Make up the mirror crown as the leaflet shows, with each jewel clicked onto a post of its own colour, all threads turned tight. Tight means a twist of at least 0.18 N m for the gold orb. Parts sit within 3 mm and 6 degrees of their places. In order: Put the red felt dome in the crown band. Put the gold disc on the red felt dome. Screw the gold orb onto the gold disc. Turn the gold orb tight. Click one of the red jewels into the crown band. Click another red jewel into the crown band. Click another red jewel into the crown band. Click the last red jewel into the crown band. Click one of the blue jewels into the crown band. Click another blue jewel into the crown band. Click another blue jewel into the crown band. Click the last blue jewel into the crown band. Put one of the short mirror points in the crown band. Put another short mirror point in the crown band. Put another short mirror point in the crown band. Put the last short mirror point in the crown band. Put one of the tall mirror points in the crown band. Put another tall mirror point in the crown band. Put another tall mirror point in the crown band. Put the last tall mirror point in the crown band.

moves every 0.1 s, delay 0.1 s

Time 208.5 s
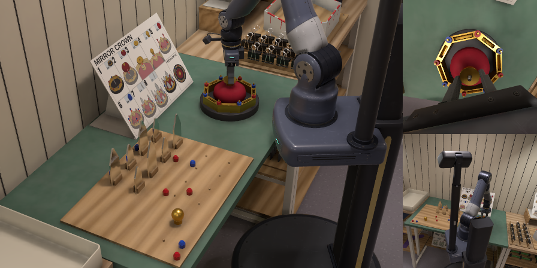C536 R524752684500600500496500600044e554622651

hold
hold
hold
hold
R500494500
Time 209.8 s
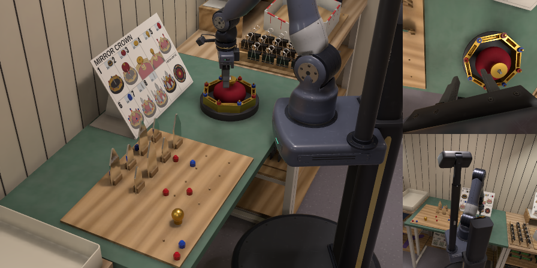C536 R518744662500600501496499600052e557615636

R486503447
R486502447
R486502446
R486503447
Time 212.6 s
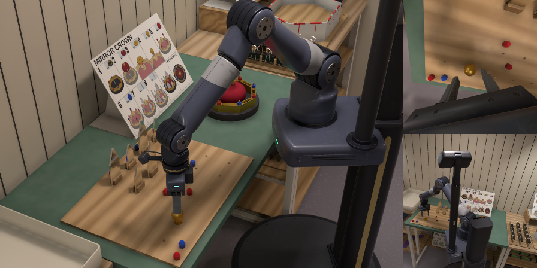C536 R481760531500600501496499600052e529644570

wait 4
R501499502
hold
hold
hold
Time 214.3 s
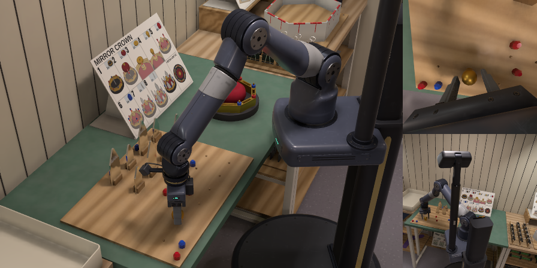C536 R481771531500600501496499600052e526650568

hold
R500499501500500500460
R500499501500500500460
R501500501500500500460
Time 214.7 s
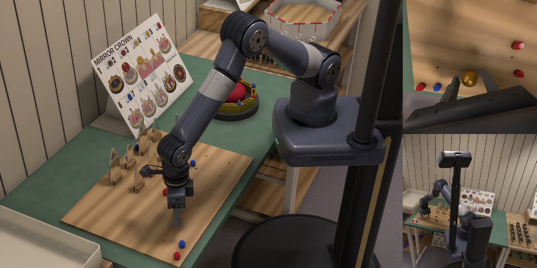C536 R481772531500600501496499600047e525651568

R501499501500500500460
R501499501500500500465
hold
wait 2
R501494501
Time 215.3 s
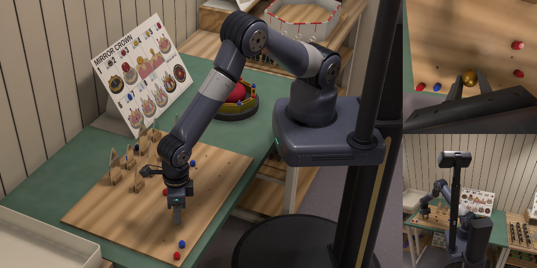C536 R481772531500600501496499600034e525651568

R501488502
R503479509
R505474517499498500500
R508476528499492500500
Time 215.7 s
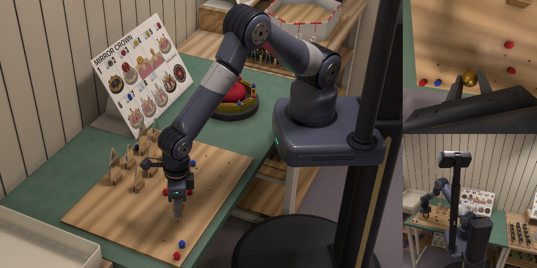C536 R482764535500600500495500600034e528644572

R510481537500485500500
R512485542501482500500
R512489543501482499500
R512490543500482499500
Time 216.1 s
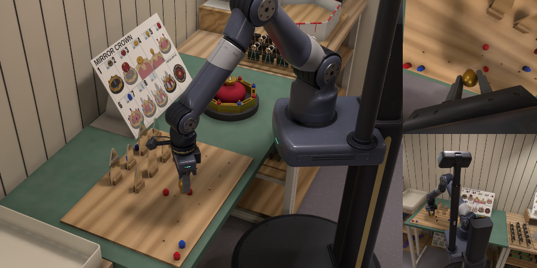C536 R487758552500600501470499595034e532634582

R512490543500482500500
R513490545500482500500
R513490547500482500500
R513490547500483500500
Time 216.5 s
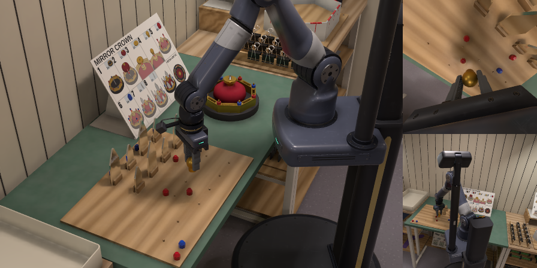C536 R491754569500600500448500585034e536628591

R514489548501482500500
R514489548501481500500
R513490548500482499500
R513490548500482499500
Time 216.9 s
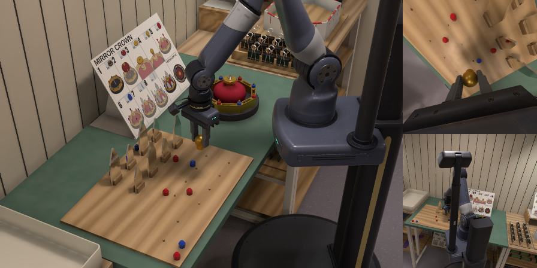C536 R498749593500600500424500565034e543620605

R513490548500482500500
R513490547501482500500
R513490547501482500500
R513489548501482500500
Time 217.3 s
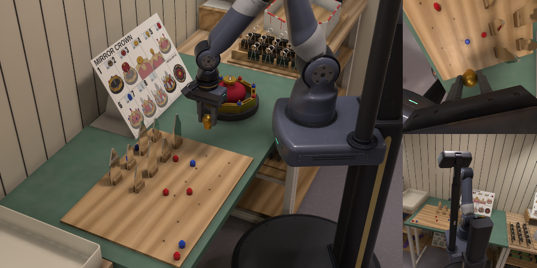C536 R503746611500600500411500545034e549617613

R513489548500482500500
R513489548500481500500
R513490548501482500500
R512490548501482500500
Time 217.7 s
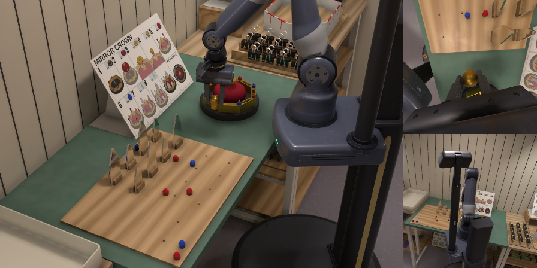C536 R509741632499600500402499518034e557614621

R512490547501482499500
R512490547501482499500
R512490546500482500500
R511490544500482500500
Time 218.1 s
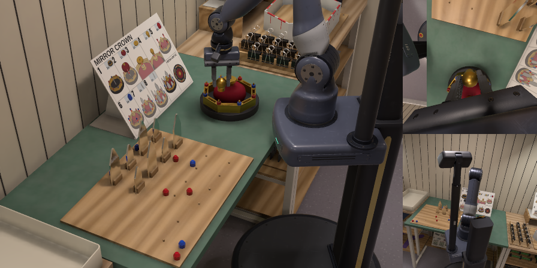C536 R515737652500600500400500491034e562613627

R511491543501482500500
R510492543501481500500
R510493543501482500500
R510499540500485500500
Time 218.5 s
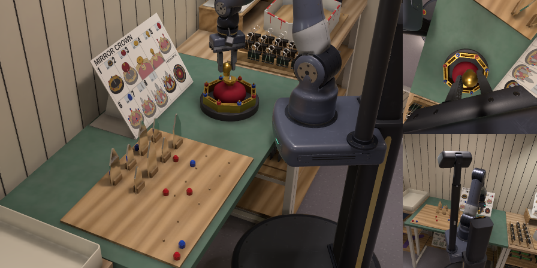C536 R520733671500600500407500464034e565613633

R509505535500489500500
R506511524501494499500
R502514512
R500513504
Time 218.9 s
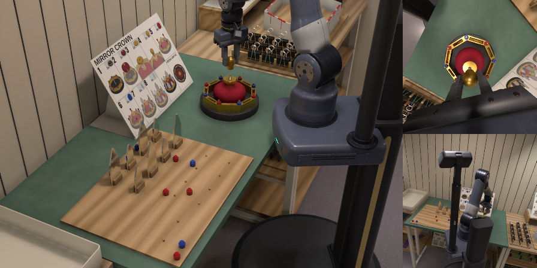C536 R524736684500600500413500451034e563615640

R500510501
R501506500
hold
hold
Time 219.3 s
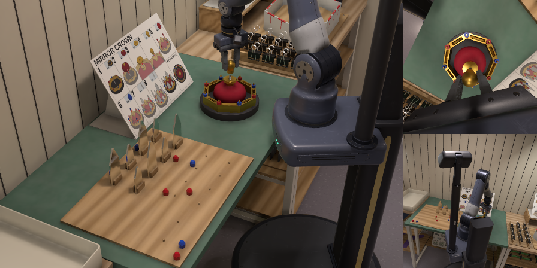C536 R524740685500600501412501452034e560617644

hold
hold
hold
R500500499
hold
R500500499
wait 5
R500503500
R499506500500499501500
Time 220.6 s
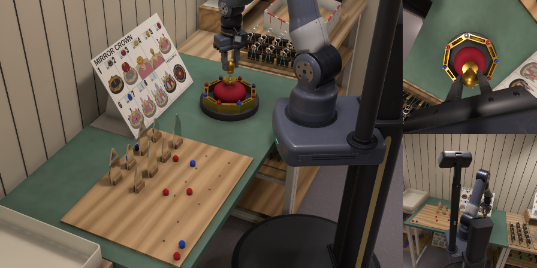C536 R524740684500600501412501452034e560617644

R499508499
R500508500500500500500
R500507500
R500507500
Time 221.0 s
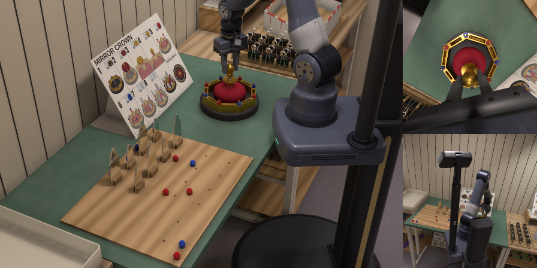C536 R524744684500600501413500451034e558618645

hold
hold
hold
R499501500500523500505
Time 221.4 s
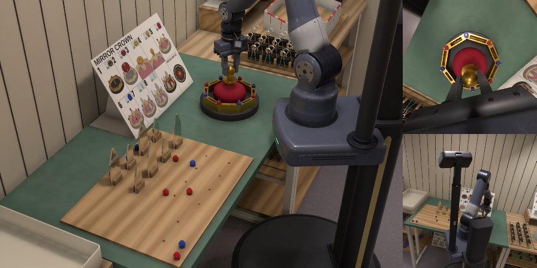C536 R524745684500600500413500451034e557618646

R499501500500547500500
R499501500500555500500
R499501500500554500500
R499501500501555500500
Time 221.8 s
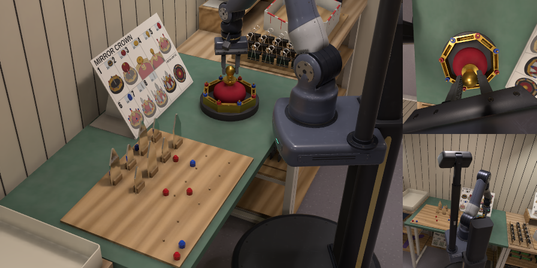C536 R524745684500600500401500514034e557618646

R499501500500556500500
R499501500500556500500
R499501500500555500500
R499501500500555500500
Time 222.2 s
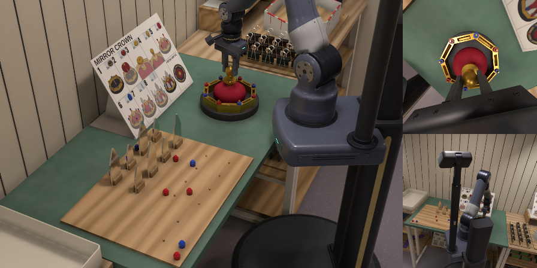C536 R524745684500600500436499576034e557618646

R499501500500556500500
R499501500500555500500
R499501500500555500500
R499501500500556500500
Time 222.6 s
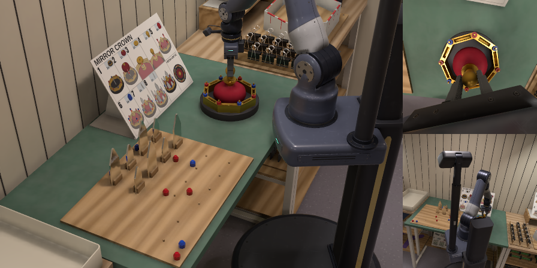C536 R524745684500600500513500599034e557619646

R499501500500556500500
R499501499500555500500
R499501499500555500500
R499501499500555500500
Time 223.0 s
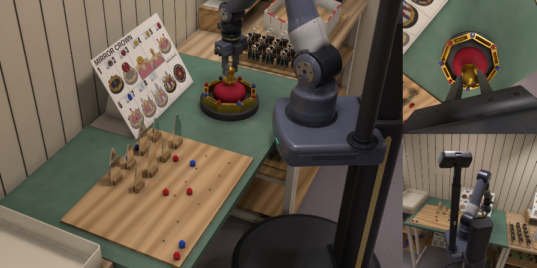C536 R524745684500600500583500556034e557619647

R499501499500555500500
R499501499500556500500
R499500499500556500500
R499500499500556500500
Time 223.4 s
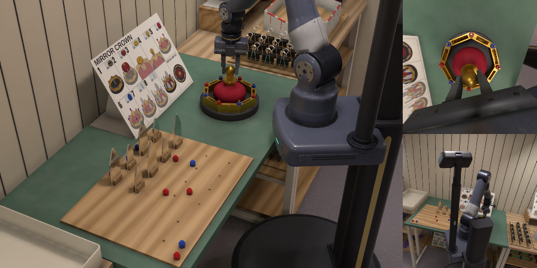C536 R524745684500600500597501478034e557619647

R499500499500555500500
R499500499500556500500
R499500499500555500500
R499500499500556500500
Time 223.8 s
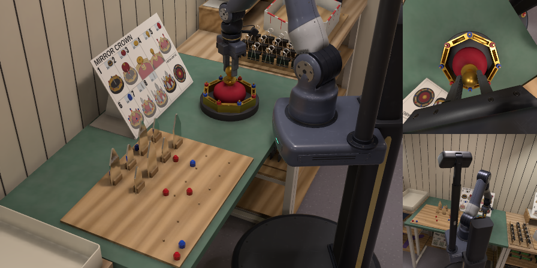C536 R524745684500600501539501408034e557618646

R499500499500555500500
R499500500500555500500
R499500500500552500500
R499500500500533500500
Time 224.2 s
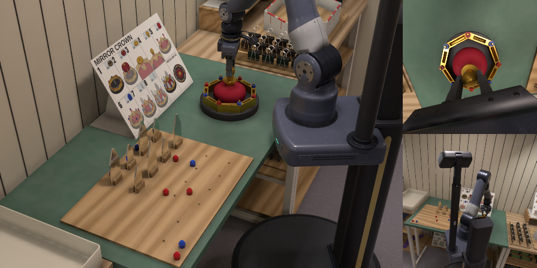C536 R524745684500600501459501409034e557619646

R499500500500512500500
hold
hold
R499500500500500500510
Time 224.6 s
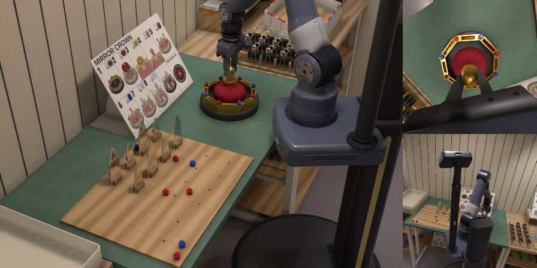C536 R524745684500600501442501419034e557619646

hold
hold
hold
R500500500500496500500
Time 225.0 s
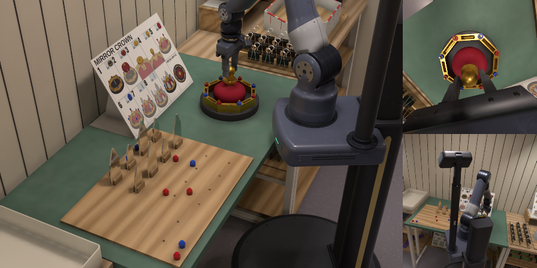C536 R523745684500600501442501419044e557619647

R500500500500477500500
R500500499500457500500
R500499499499448500500
R501499500499445500500
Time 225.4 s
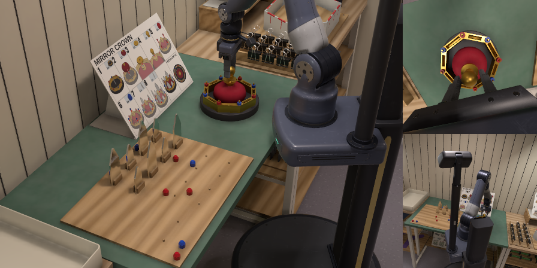C536 R523746684500600501483501401044e557619647

R501500500500445500500
R500500500500445501500
R500500500500446500500
R500500500500445500500
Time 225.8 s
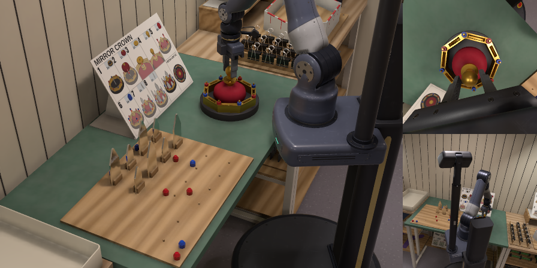C536 R523745684500600500562501421044e557619647

R500500500500446500500
R501499500500446500500
R501499500499445500500
R500500500499446500500
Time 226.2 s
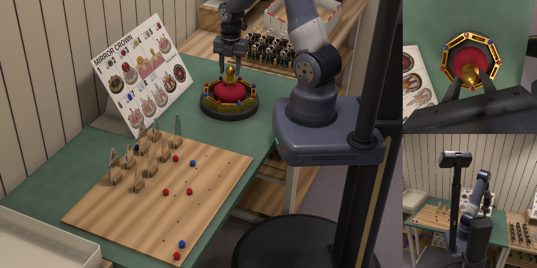C536 R523745684500600501600500493044e557619647

R500500500500446500500
R500500499500445500500
R500500499500445500500
R500500500500445500500
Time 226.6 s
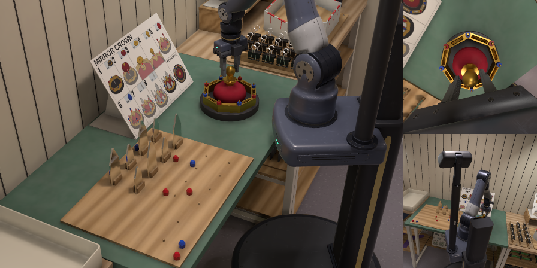C536 R523745684500600500579500561044e557619647

R501499500500446500500
R501499500500445500500
R500500500500445500500
R500500500500445500500
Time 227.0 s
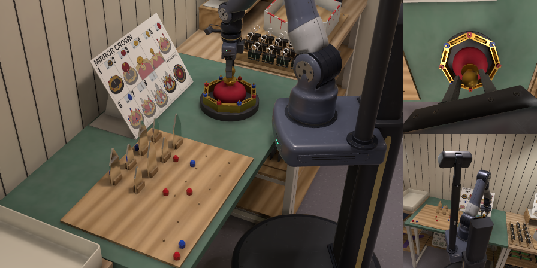C536 R524745684500600501497499600044e557619647

R500500500500446500500
R500500500500446500500
R500500500500445500500
R501499499500445500500
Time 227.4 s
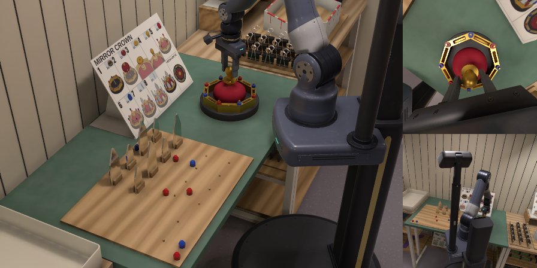C536 R523746684500600501424499565044e557619647

R501499499500446500500
R500500500500446500500
R500500500500445500500
R500500500500448500500
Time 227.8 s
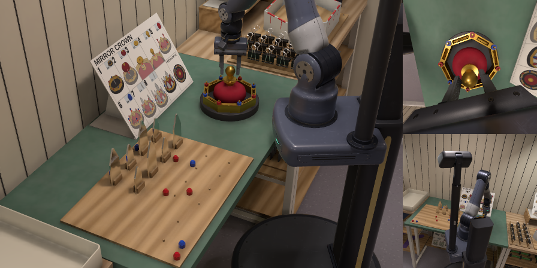C536 R523745684500600501400500498044e557619647

R501500500500469500500
hold
R500499500500499500500
R500499500500500500496
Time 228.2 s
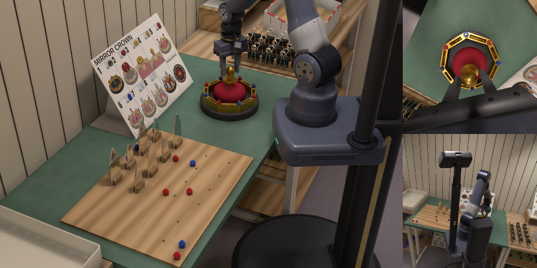C536 R524746684500600501413500451044e557619647

hold
R500500500500500500496
hold
R500500499500500500496
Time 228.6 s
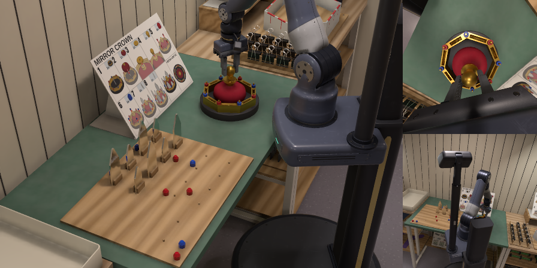C536 R524745684500600501413500450037e557619647

hold
R499500499500500500496
hold
R499500499500504500496
R500500499500524500500
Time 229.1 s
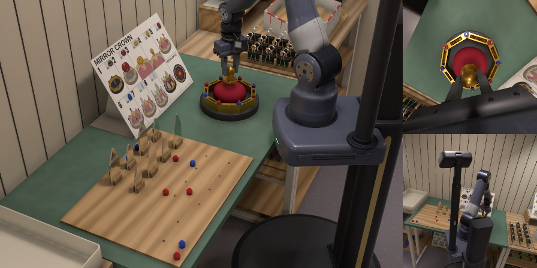C536 R524745684500600501412500452035e557619647

R499500499500544500500
R499500499500553500500
R499500499500556500500
R499500499500556500500
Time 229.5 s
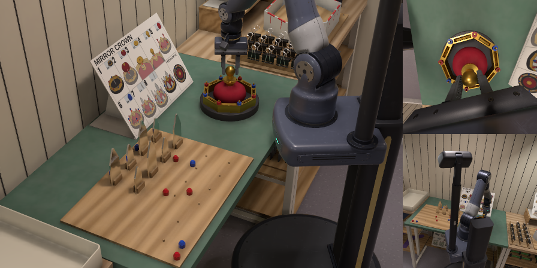C536 R524745684500600501403500524035e557619647

R499500499500555500500
R499500499500555500500
R499500499500556500500
R498500499500556500500
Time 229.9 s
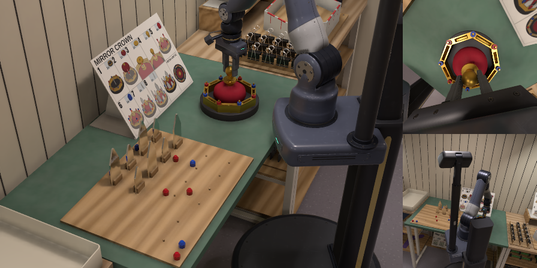C536 R524745684500600500452500588035e557619647

R498500499500556500500
R498500499500556500500
R498500500501556501500
R498500500501555501500
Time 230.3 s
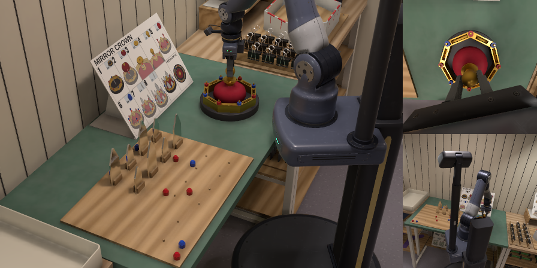C536 R524746684500600500523500597035e557619647

R498500500501556500500
R498500500500555500500
R499500500500556500500
R499500500501555500500
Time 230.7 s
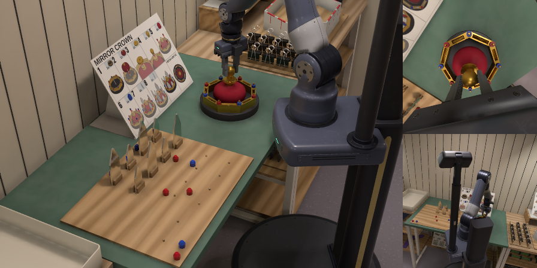C536 R524746684500600500592500539035e557619647

R499500500501556500500
R499500500500555500500
R499500500500556500500
R499500500500556500500
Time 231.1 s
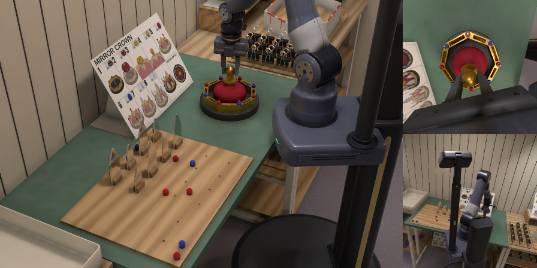C536 R524746684500600500595500468035e557619647

R499500500500556500500
R499500500500556500500
R500500500500555500500
R500500500500556500500
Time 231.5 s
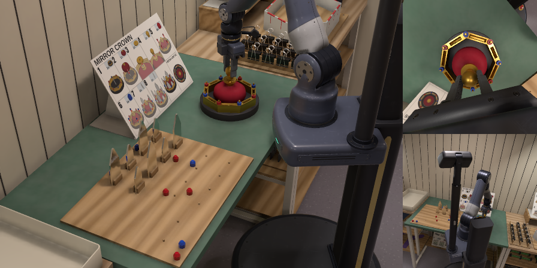C536 R524746684500600500539501408035e557619647

R500500500500556500500
R500500500500555500500
R500500500500550500500
R500500499500532500500
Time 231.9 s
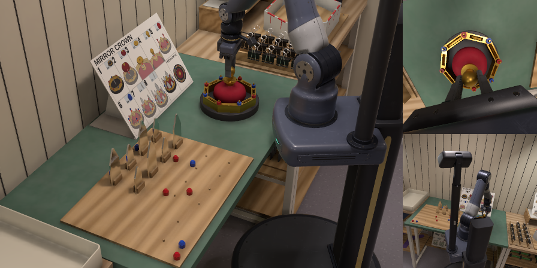C536 R524746684499600501450500414035e557619647

hold
hold
R500500499500500500500
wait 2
R500500499500500500510
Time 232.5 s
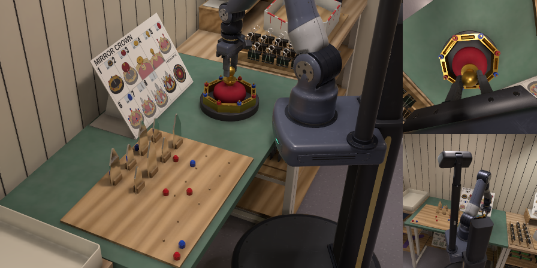C536 R524746684499600501442500419035e557619647

hold
hold
R500500500
R500500500500496500500
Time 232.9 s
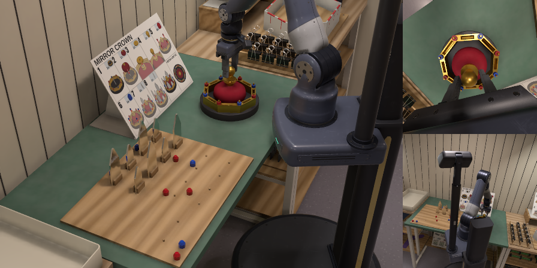C536 R523746684500600501442500419045e557619647

R500500500500476500500
R500500500500456500500
R500499500500447500500
R501499500500445500500
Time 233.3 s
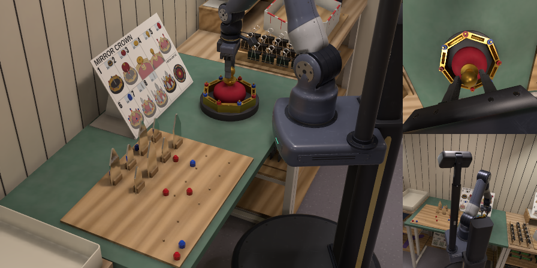C536 R523746684500600501493501400045e557619647

R501500500500445500500
R500500500500445500500
R500500500500445500500
R500500500500445500500
